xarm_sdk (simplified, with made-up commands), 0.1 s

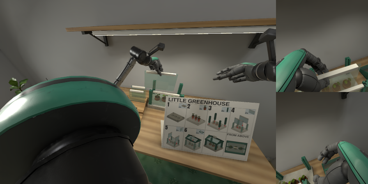R 588 226 368, -12 73 -67, 99 15 -1, 35, tips 15 22 124, 24 72 125, 6 72 125, -10 40 66, -21 39 59. L 453 476 329, 44 -24 -87, -71 -68 -17, 8, tips 16 -33 125, 24 -55 126, 7 -56 125, -10 -43 56, -22 -41 52. Base. Head 60 35. Camera 64 76 585, 39 70 -60, 86 -51 -4
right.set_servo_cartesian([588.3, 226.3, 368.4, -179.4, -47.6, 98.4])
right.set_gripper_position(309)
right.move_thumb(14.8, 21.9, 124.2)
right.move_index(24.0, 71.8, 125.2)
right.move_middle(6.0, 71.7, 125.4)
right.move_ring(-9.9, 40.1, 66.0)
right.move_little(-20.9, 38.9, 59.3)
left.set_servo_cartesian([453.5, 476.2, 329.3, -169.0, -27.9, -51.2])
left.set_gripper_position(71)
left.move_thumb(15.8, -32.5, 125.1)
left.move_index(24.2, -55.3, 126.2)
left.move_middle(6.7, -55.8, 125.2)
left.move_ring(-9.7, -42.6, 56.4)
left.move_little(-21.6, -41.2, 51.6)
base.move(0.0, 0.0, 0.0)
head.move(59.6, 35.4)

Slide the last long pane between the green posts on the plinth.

right.set_servo_cartesian([588.2, 226.4, 368.4, -179.4, -47.7, 98.4])
right.set_gripper_position(313)
right.move_thumb(14.7, 21.6, 124.3)
right.move_index(24.1, 72.0, 125.2)
right.move_middle(6.0, 71.9, 125.4)
right.move_ring(-9.9, 40.2, 66.1)
right.move_little(-21.4, 39.1, 58.7)
left.set_servo_cartesian([504.5, 491.6, 333.0, -168.8, -28.3, -52.0])
left.set_gripper_position(0)
left.move_thumb(18.9, -42.9, 122.5)
left.move_index(22.5, -48.6, 123.3)
left.move_middle(6.3, -53.3, 124.0)
left.move_ring(-9.9, -42.0, 57.0)
left.move_little(-21.3, -41.2, 51.6)
base.move(0.0, 0.2, 0.0)
head.move(59.5, 35.4)
